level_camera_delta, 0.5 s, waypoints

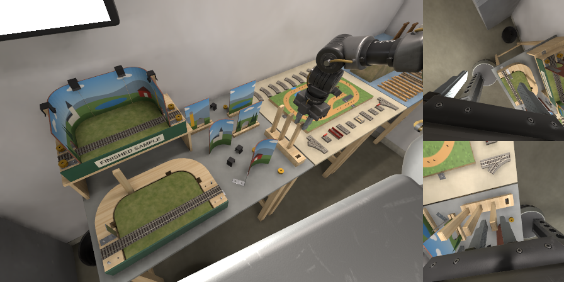R 346 576 536, -1 100 0, 51 0 -86, 28. L -478 268 25, 0 100 0, 21 0 98, 110. Base. Head -23 52. Camera 766, 0 79 62, 100 0 0

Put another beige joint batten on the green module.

R500518500500500500500 L500499501500500500500 B500500500 E505500
